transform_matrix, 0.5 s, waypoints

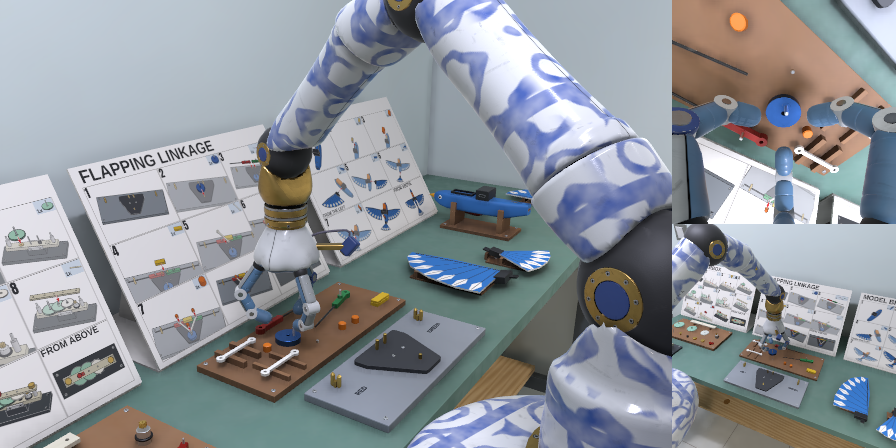R 579 -16 41, -1 1 -100, -42 91 1, 46, tips 0 -31 133, 27 15 133, -27 16 133. Base. Camera -156 478 485, 74 -59 -32, -62 -79 1
matrix: -0.906 -0.423 -0.010 0.579 -0.423 0.906 0.007 -0.016 0.006 0.010 -1.000 0.041; gripper: 0.046; thumb: 0.000 -0.031 0.133; index: 0.027 0.015 0.133; middle: -0.027 0.016 0.133
base: 0.000 0.000 0.000

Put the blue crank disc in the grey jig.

matrix: -0.894 -0.449 -0.002 0.580 -0.449 0.894 0.002 -0.015 0.001 0.003 -1.000 0.008; middle: -0.027 0.015 0.133
